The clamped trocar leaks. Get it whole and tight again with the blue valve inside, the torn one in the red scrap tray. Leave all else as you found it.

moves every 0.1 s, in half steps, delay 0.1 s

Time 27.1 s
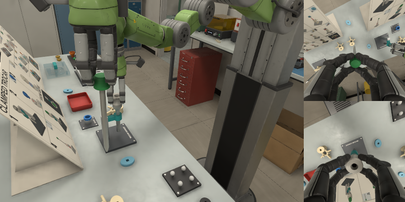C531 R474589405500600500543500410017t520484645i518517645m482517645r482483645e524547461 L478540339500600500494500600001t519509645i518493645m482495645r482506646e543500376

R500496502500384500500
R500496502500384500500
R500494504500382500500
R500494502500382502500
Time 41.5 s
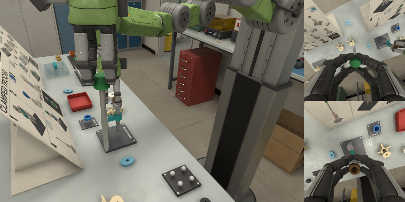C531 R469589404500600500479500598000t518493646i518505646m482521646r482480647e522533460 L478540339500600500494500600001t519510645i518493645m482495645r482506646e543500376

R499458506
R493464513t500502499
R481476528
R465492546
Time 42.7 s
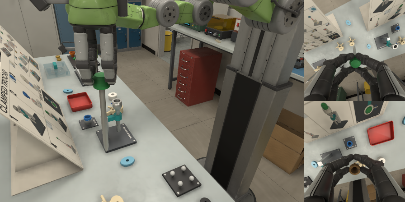C531 R443589435501600500479500598000t518492646i518505646m482521646r482480647e510532474 L478540339500600500494500600001t519510645i518493645m482495645r482506646e543500376

R439544578
R440550575
R446560569
R451570562
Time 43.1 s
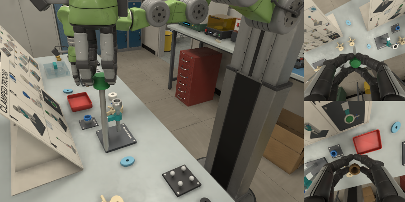C531 R428600452501600500479500598000t518492646i518505646m482521646r482480647e501533479 L478540339500600500494500600001t519510645i518493645m482495645r482506646e543500376

R463582549
R474586535
R486580520
R495564509
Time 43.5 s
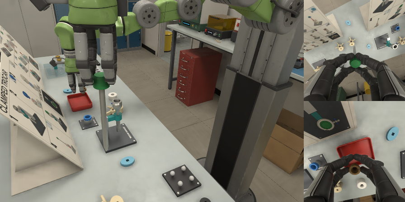C531 R422615460501600500479500598000t518492646i518505646m482521646r482480646e494535481 L478540339500600500494500600001t519510645i518493645m482495645r482506646e543500376

R502544502i500497498
R506526499
R506510497
hold
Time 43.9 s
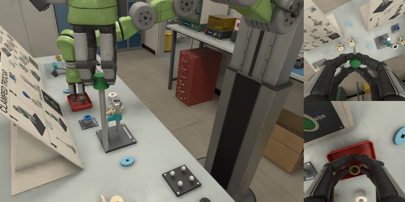C531 R422624461501600500479500598000t518492646i518506646m482521646r482480646e493537481 L478540339500600500494500600001t519510645i518493645m482495645r482506646e543500376

hold
hold
hold
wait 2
R506496499
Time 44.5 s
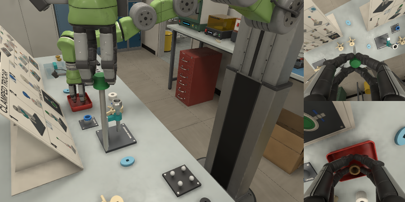C531 R422624460500600500479500598000t518493646i518506646m482521646r482480646e493537481 L478540339500600500494500600001t519510645i518493645m482495645r482506646e543500376

hold
hold
hold
hold
Ri500496499
hold
hold
Ri500496498
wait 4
Rt500500499i500498499m500495499r500504499
Rt500493500i500507500m500499499r500501499
Rt500485500i500517501m500502500r500497500
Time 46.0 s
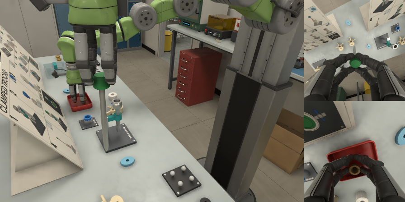C531 R422624460500600500479500598000t518492646i518506646m482521646r482480647e493537481 L478540339500600500494500600001t519510645i518493645m482495645r482506646e543500376

Rt500484501i500520501m500504500r500496500
Rr500496500
Ri500507500
Ri500502500
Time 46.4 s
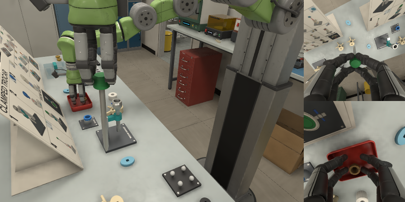C531 R422624460500600500479500598033t518475647i518524647m482525646r482476646e493537481 L478540339500600500494500600001t519510645i518493645m482495645r482506646e543500376

hold
R504496502
R504494502
R504484502
R504470502
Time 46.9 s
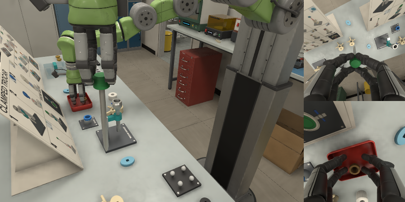C531 R422623460500600500479500598035t518475647i518525647m482525647r482475646e493537481 L478540339500600500494500600001t519510645i518493645m482495645r482506646e543500376

R507454495
R512444486
R522446467
R534460444
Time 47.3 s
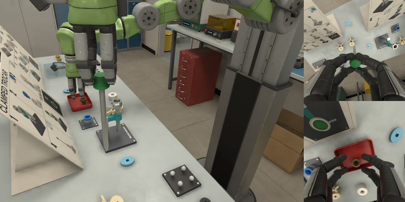C531 R423613457499600500479500598035t518475647i518525647m482525647r482475646e497536480 L478540339500600500494500600001t519510645i518493645m482495645r482506646e543500376

R545476422
R552490409
R553496405e519498455
R553500405e517496456
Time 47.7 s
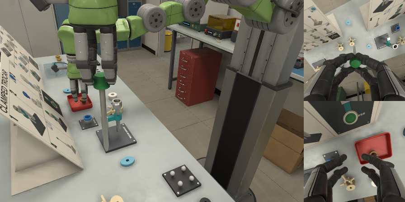C531 R433611440500600500479500598035t518475647i518525647m482525647r482475646e503537473 L478540339500600500494500600001t519510645i518493645m482495645r482506646e543500376

R546504416e511494458
R540514433
R529518452
R517520474
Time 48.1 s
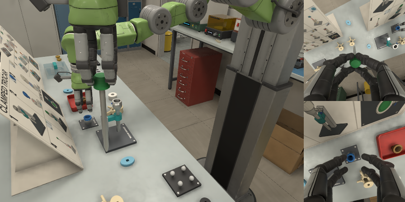C531 R441613425500600501479499598035t518475647i518525647m482525647r482475646e505537466 L478540339500600500494500600001t519510645i518493645m482495645r482506646e543500376

R507516491
R504512500
hold
hold
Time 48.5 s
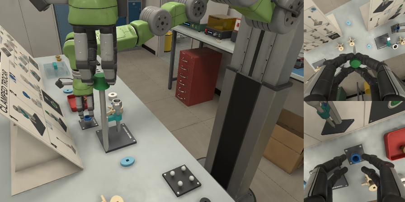C531 R441616423500600500479500598035t518475647i518525647m482525647r482475646e505538465 L478540339500600500494500600001t519510645i518493645m482495645r482506646e543500376

R502498502
hold
hold
R499510506t500506500i500494500m500495500r500505500
R497522508
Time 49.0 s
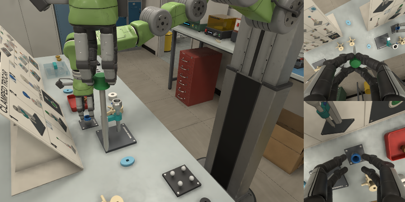C531 R441617423500600500479500598032t518476647i518524647m482524646r482476646e505538465 L478540339500600500494500600001t519510645i518493645m482495645r482506646e543500376

R499526508t500506500i500494500m500495500
R500520504t500506500i500494500m500495500r500505500
R502514504t500506500i500494500m500495500r500505500
R504508502t500506500i500494500m500495500
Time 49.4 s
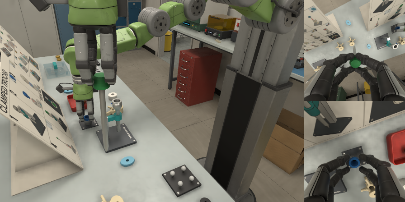C531 R440622424500600500479500598014t518485647i518516647m482517647r482483646e504539464 L478540339500600500494500600001t519510645i518493645m482495645r482506646e543500376

Rt500506500i500494500m500495500r500505500
Rt500506499i500494499m500495500r500505500
Rt500506499i500494499m500495500r500505500
R502498504t500506500i500494500m500495500r500505500
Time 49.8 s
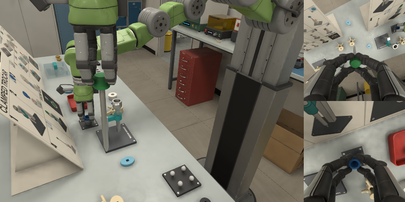C531 R441622424500600500479500598003t518491647i518510647m482513647r482487647e504539464 L478540339500600500494500600001t519510645i518493645m482495645r482506646e543500376

Ri500499500m500494500r500502500
Ri500501500m500494500r500499500
Rm500492499r500500499
Rt500504498i500495498m500495497r500504498
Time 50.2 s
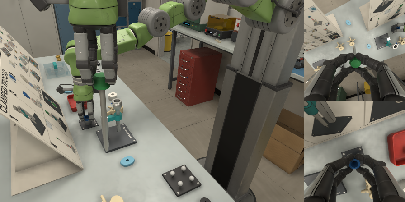C531 R440622424500600500479500598001t519493648i518511647m482511648r482487647e504539464 L478540339500600500494500600001t519510645i518493645m482495645r482506646e543500376

Rt500508496i500489496m500490495r500510496
Rt500511495i500485494m500486493r500514495
Ri500485493m500485493r500514494
Rt499510495r500513495
Rt499510495
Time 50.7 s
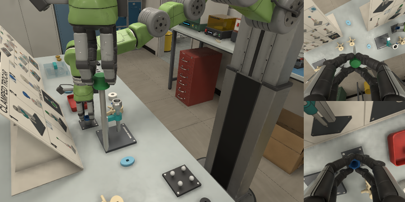C531 R440623424500600500479500598000t519495647i518508646m482509646r482490646e504539464 L478540339500600500494500600001t519510645i518493645m482495645r482506646e543500376

hold
hold
hold
R502498504
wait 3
R502478502
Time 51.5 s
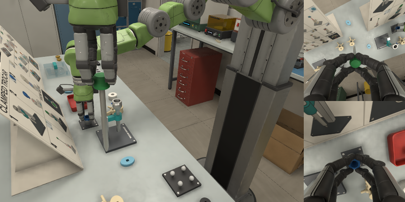C531 R440622424500600500479500598000t519495647i518508646m482509646r482490646e504539465 L478540339500600500494500600001t519510645i518493645m482495645r482506646e543500376

R502456502
R502428502
R506408501
R510390499
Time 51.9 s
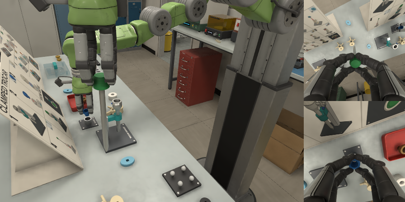C531 R440610424499600500479500598000t519495647i518508646m482509646r482490646e506537466 L478540339500600500494500600001t519510645i518493645m482495645r482506646e543500376

R515384494
R529388487
R546396477
R568418464
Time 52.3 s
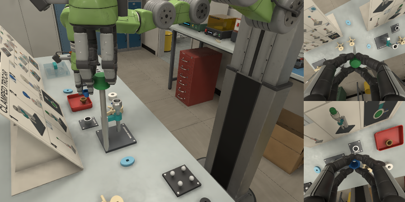C531 R446588422499600500479500598000t519495647i518508646m482509646r482490646e510531466 L478540339500600500494500600001t519510645i518493645m482495645r482506646e543500376

R585440452
R598466446
R602482444
R591500451
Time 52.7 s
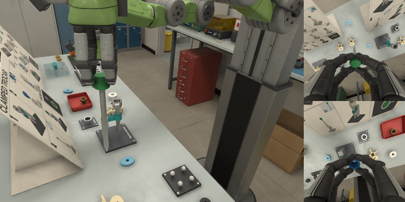C531 R464579411499600500479500598000t519495647i518508646m482509646r482490646e520530463 L478540339500600500494500600001t519510645i518493645m482495645r482506646e543500376

R572510461
R542524479
R519534492
R506534499
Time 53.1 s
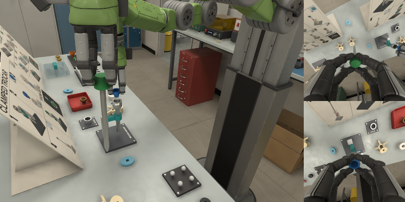C531 R474584405500600501479499598000t519495647i518508646m482509646r482490646e525533462 L478540339500600500494500600001t519510645i518493645m482495645r482506646e542500376

R502526502
R502518504
R502512504
hold
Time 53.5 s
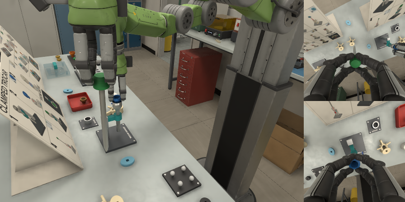C531 R474588405500600500479500598000t519495646i518508646m482509646r482490646e525536462 L478540339500600500494500600001t519510645i518493645m482495645r482506646e543500376

R502504502
hold
R502502504
hold
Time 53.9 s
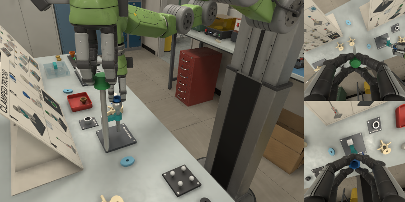C531 R474588405500600500479500598000t519496646i518508646m482509646r482490646e525536462 L478540339500600500494500600001t519510645i518493645m482495645r482506646e542500376

hold
R502498502500500500500
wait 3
Ri500486494
Rt499502498i500493496m500494496r500506497
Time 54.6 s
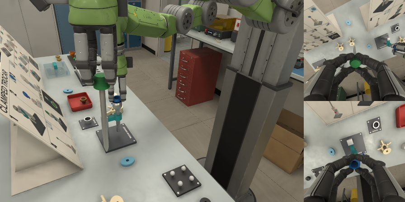C531 R474588405500600500479500598000t519496646i518508646m482509646r482490646e525536462 L478540339500600500494500600001t519510645i518493645m482495645r482506646e543500376

Rt499484501i500511500m500511500r500489500
Rt499472501i500526501m500526501r500475501
Ri500530501m500528501r500473501
Rt500481499
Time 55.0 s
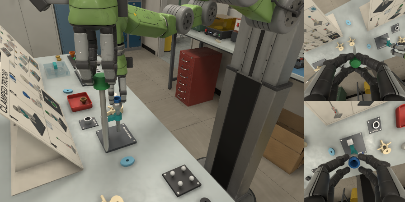C531 R474588405500600500479500598041t518471648i518528647m482529647r482471647e525536462 L478540339500600500494500600001t519510645i518493645m482495645r482506646e543500376

Ri500510499m500509499r500491500
Ri500503500r500497500
Rt500499500
hold
R500498504
R502484504
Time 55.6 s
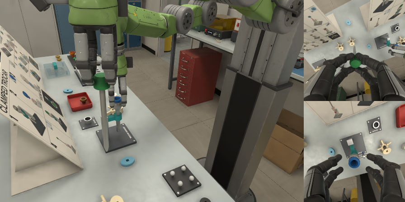C531 R474588405500600500479500598060t519462647i518538647m482538646r482462647e525536462 L478540339500600500494500600001t519510645i518493645m482495645r482506646e543500376

R503468506
R500462516
R494468535
R487484562
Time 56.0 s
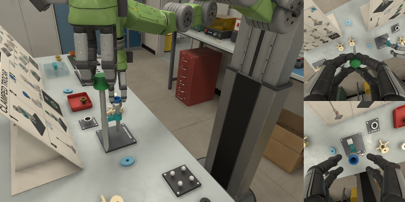C531 R473583407500600500479500598059t519462647i518538647m482538646r482462647e526533464 L478540339500600500494500600001t519509645i518493645m482495645r482506646e543500376

R480502587
R478516605
R477520611
R475524612
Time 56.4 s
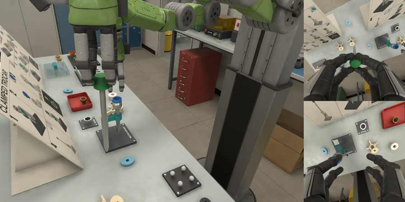C531 R469583424500600499479501598059t519462647i518538647m482538646r482462647e529536475 L478540339500600500494500600001t519510645i518493645m482495645r482506646e542500376

R475526612
R475532610
R476538608
R478546603
